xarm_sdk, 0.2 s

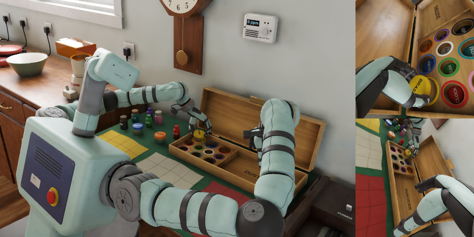R 481 -350 202, 0 0 -100, 70 72 0, 81, tips 13 -10 103, 18 89 104, 3 90 105. L 677 23 54, 0 0 -100, -56 83 0, 40, tips 13 -12 105, 17 -64 105, 3 -66 105. Base. Camera -282 -744 733, 66 61 -45, 68 -73 0
right.set_servo_cartesian([480.6, -349.6, 202.2, 179.9, 0.1, 135.9])
right.set_gripper_position(850)
right.move_thumb(12.6, -10.4, 103.3)
right.move_index(17.8, 89.0, 104.3)
right.move_middle(3.4, 89.6, 105.3)
left.set_servo_cartesian([676.7, 23.2, 53.7, -179.9, 0.0, -145.9])
left.set_gripper_position(422)
left.move_thumb(13.4, -12.3, 104.5)
left.move_index(17.5, -64.3, 105.1)
left.move_middle(3.2, -65.6, 105.1)
base.move(0.0, 0.0, 0.0)

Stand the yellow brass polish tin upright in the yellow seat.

left.set_servo_cartesian([677.1, 23.4, 49.0, -179.9, 0.0, -145.9])
left.set_gripper_position(264)
left.move_thumb(14.8, -30.3, 101.5)
left.move_index(17.5, -54.1, 103.2)
left.move_middle(3.5, -60.7, 104.1)
base.move(-0.1, 0.1, 0.0)
